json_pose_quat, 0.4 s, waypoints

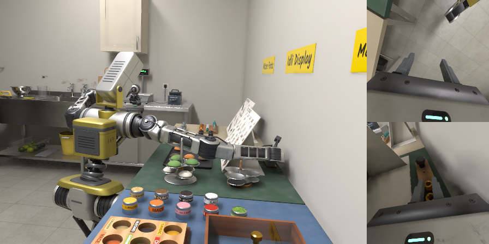R 348 -747 32, 93 11 -36, 12 -99 0, 20. L 421 89 121, -1 0 -100, -56 83 0, 66. Base. Camera -1080 -825 441, 92 36 -17, 37 -93 4
{"right": {"position": [0.348, -0.747, 0.032], "rotation": [0.034, -0.823, -0.048, -0.564], "gripper": 0.020}, "left": {"position": [0.421, 0.089, 0.121], "rotation": [0.003, 0.292, -0.956, 0.001], "gripper": 0.066}, "base": [0.000, 0.000, 0.000]}

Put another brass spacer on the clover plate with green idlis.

{"right": {"position": [0.345, -0.748, 0.056], "rotation": [0.034, -0.824, -0.047, -0.564], "gripper": 0.000}, "left": {"rotation": [0.003, 0.294, -0.956, 0.001]}}
